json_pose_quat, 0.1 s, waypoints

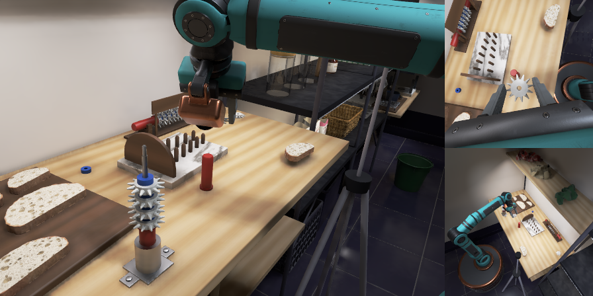R 544 -38 203, 10 -47 -88, -98 -21 0, 55. Base. Camera 287 556 430, 34 -84 -42, -92 -40 6
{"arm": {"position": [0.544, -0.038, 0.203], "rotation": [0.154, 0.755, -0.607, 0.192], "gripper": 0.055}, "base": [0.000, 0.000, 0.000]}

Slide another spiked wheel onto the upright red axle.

{"arm": {"position": [0.549, 0.052, 0.233], "rotation": [0.151, 0.751, -0.615, 0.187], "gripper": 0.045}}
